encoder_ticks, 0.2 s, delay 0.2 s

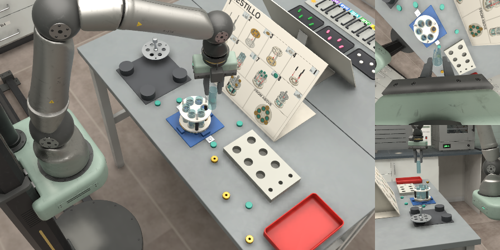R joints 34 10 13 104 -3 66 -81, 453 -176 1089, 0 -1 -100, 87 -49 0, 25. Torso joints 506. Base. Camera -67 -767 2004, 35 47 -81, 81 -59 0
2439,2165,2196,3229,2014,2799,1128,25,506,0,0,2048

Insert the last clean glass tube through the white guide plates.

2376,2195,2224,3264,2006,2740,1218,19,506,0,0,2048
